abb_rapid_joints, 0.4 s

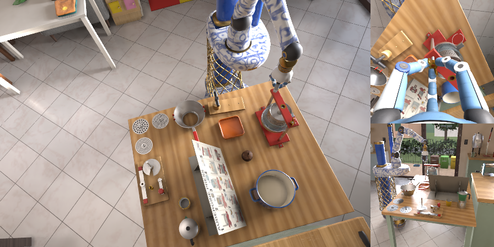R joints 6 16 14 108 -3 57 -11, 470 46 279, -1 2 -100, 94 34 -1, 13, tips 0 -12 145, 13 8 146, -13 8 145. Torso joints 563. Base. Camera 1011 -451 1264, -43 1 -90, 24 97 -11
MoveAbsJ [6.0,15.9,13.7,107.8,-3.0,57.4,-11.0], vmax, fine, tool0;
g_MoveTo 12.6;
Set_thumb [0.0,-12.4,145.2];
Set_index [13.2,7.8,146.0];
Set_middle [-13.0,7.9,145.4];
Set_torso [562.6];
Set_base [0.0,0.0,0.0];

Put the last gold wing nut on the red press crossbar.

MoveAbsJ [5.9,16.8,13.5,108.5,-3.2,55.9,-10.8], vmax, fine, tool0;
g_MoveTo 0.2;
Set_thumb [0.0,0.3,138.3];
Set_index [-6.1,-2.6,134.6];
Set_middle [6.0,1.9,135.4];
